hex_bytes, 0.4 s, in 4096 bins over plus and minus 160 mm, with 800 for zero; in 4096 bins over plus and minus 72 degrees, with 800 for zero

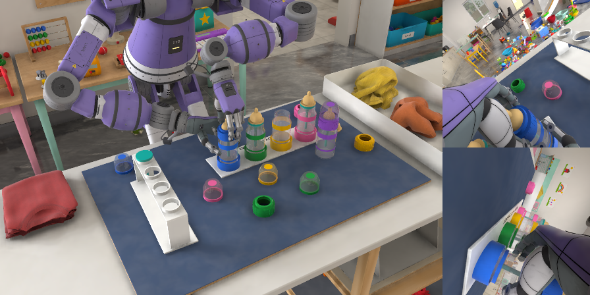R -13 768 1065, 59 28 -75, 79 0 62, 50, tips 15 14 124, 23 79 125, 6 79 126, -10 43 56. L -9 701 1058, 0 100 1, -44 -1 90, 53, tips 15 -12 124, 23 -81 126, 7 -80 125, -10 -40 66. Base. Camera 841, -2 58 81, 100 4 0

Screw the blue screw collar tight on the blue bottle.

800800800800800800A2D80080080080080080080080080080080080080580681E8057FE9AEA2182E6497697F08A37D77F289E7BD8007FE7E0800800800
